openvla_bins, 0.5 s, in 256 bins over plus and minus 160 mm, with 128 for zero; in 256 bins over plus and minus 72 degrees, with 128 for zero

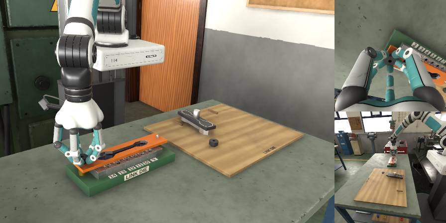R -207 109 735, -6 93 36, 96 -5 28, 22, tips 0 -19 145, 18 -5 145, 11 15 145, -11 15 146, -19 -4 145. Base. Camera 457, 6 -93 -36

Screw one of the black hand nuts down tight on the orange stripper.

128 127 128 122 220 164 10 128 128 128 128 128 129 128 128 128 128 128 128 129 127 128 128 128 128
